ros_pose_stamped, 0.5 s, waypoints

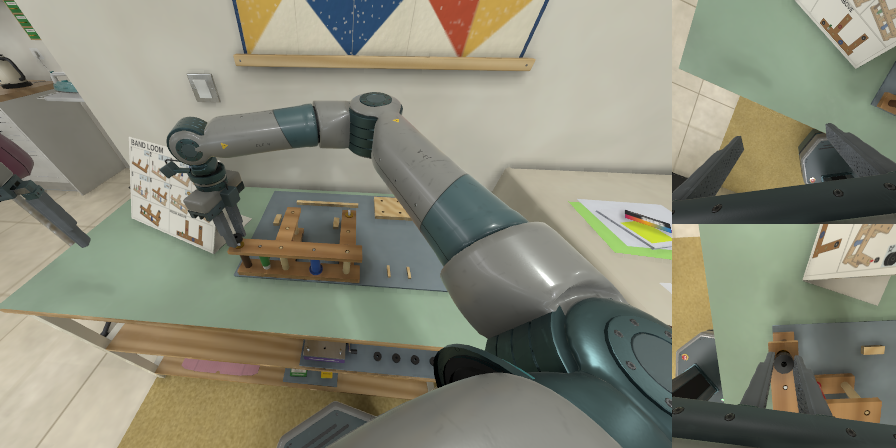R 609 4 149, 0 0 -100, 72 -69 0, 29. L 632 337 251, 0 0 -100, 0 -100 0, 128. Base. Head -28 43. Camera 126 -38 582, 64 -34 -69, -47 -88 0
right_pose: {position: {x: 0.6087, y: 0.0045, z: 0.1492}, orientation: {x: -0.919, y: -0.394, z: -0.001, w: 0.001}}
right_gripper: {position: 0.0290}
left_pose: {position: {x: 0.6317, y: 0.3367, z: 0.2514}, orientation: {x: 1.000, y: 0.000, z: -0.001, w: 0.001}}
left_gripper: {position: 0.1280}
base: {forward: 0.0000, left: 0.0000, turn_left: 0.000}
head: {pan: -0.488, tilt: 0.756}

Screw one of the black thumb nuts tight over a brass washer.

right_pose: {position: {x: 0.6086, y: 0.0037, z: 0.1414}, orientation: {x: -0.978, y: -0.209, z: 0.000, w: 0.001}}
right_gripper: {position: 0.0000}
left_pose: {position: {x: 0.6318, y: 0.3369, z: 0.2513}, orientation: {x: 1.000, y: 0.001, z: -0.001, w: 0.000}}
